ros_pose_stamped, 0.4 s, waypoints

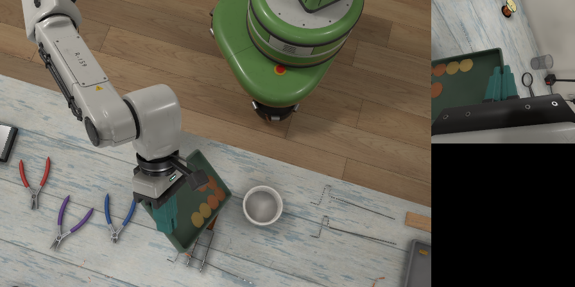R 668 556 231, 29 64 -71, 72 35 61, 5. Camera 615 653 1007, -12 -24 -96, -89 45 0
pose: {position: {x: 0.6681, y: 0.5564, z: 0.2307}, orientation: {x: -0.426, y: -0.821, z: -0.381, w: 0.023}}
gripper: {position: 0.0049}

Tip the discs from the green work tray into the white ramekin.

pose: {position: {x: 0.5950, y: 0.6220, z: 0.2471}, orientation: {x: -0.329, y: -0.859, z: -0.391, w: -0.031}}
gripper: {position: 0.0000}
